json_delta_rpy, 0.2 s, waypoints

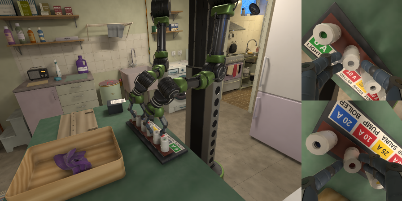R 470 -34 95, -1 1 -100, -56 83 1, 33, tips 0 -25 144, 12 21 145, -12 29 147. L 502 170 98, -1 0 -100, 58 -81 -1, 34, tips 0 26 144, 12 -27 147, -12 -24 146. Base. Camera 901 686 529, -55 -74 -38, -78 62 -7

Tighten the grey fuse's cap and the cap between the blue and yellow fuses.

{"right": {"position": {"x": 2.1, "y": 0.6, "z": 11.4}, "rotation": {"roll": 0.0, "pitch": -0.4, "yaw": 23.9}, "grip": 0.27, "thumb": {"thumb_x": 0.0, "thumb_y": 0.1, "thumb_z": -0.1}, "index": {"index_x": 0.0, "index_y": -1.0, "index_z": -0.6}, "middle": {"middle_x": 0.0, "middle_y": -0.5, "middle_z": 0.0}}, "left": {"position": {"x": -1.3, "y": -8.8, "z": 17.1}, "rotation": {"roll": 0.0, "pitch": -0.4, "yaw": 6.5}, "grip": 0.28, "thumb": {"thumb_x": 0.0, "thumb_y": -0.6, "thumb_z": -0.1}, "index": {"index_x": 0.0, "index_y": 0.2, "index_z": -0.1}, "middle": {"middle_x": 0.0, "middle_y": 0.5, "middle_z": -0.3}}}
